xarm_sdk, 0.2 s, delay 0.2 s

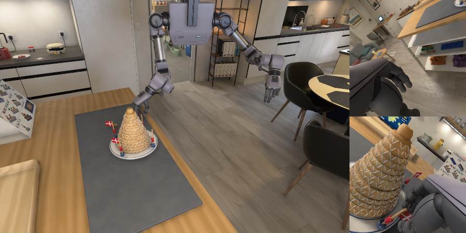R 481 -343 972, 4 -7 -100, 32 -94 7, 22, tips 14 27 124, 22 65 126, 5 64 125, -11 40 63, -27 39 56. L 469 399 1035, 0 0 -100, -91 42 0, 42, tips 15 -19 124, 23 -76 125, 5 -75 125, -11 -40 66, -27 -38 59. Base. Camera 1496 -276 1583, -84 10 -53, 12 99 1
right.set_servo_cartesian([481.2, -343.4, 972.2, 175.7, -0.9, 19.1])
right.set_gripper_position(197)
right.move_thumb(14.4, 27.2, 124.2)
right.move_index(22.0, 64.6, 125.7)
right.move_middle(5.0, 64.3, 124.9)
right.move_ring(-11.4, 40.4, 62.8)
right.move_little(-27.3, 38.7, 55.8)
left.set_servo_cartesian([469.5, 399.3, 1034.7, 179.9, -0.1, -115.1])
left.set_gripper_position(372)
left.move_thumb(14.9, -18.5, 124.2)
left.move_index(23.1, -75.7, 125.1)
left.move_middle(5.0, -75.3, 125.1)
left.move_ring(-11.3, -40.4, 65.8)
left.move_little(-27.1, -37.7, 59.1)
base.move(0.0, 0.0, 0.0)

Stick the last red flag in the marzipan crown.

right.set_servo_cartesian([481.1, -343.4, 982.6, 175.7, -0.9, 19.1])
right.set_gripper_position(194)
right.move_thumb(15.4, 28.2, 124.2)
right.move_index(21.9, 65.1, 125.7)
right.move_middle(5.0, 64.7, 124.9)
right.move_ring(-11.5, 39.7, 65.5)
right.move_little(-27.2, 37.3, 59.5)
left.set_gripper_position(371)
left.move_thumb(15.0, -18.4, 124.2)
left.move_index(23.5, -75.7, 125.1)
left.move_middle(5.0, -74.5, 125.1)
left.move_ring(-11.4, -40.4, 65.9)
left.move_little(-27.3, -37.5, 58.4)
base.move(0.0, -0.1, 0.0)
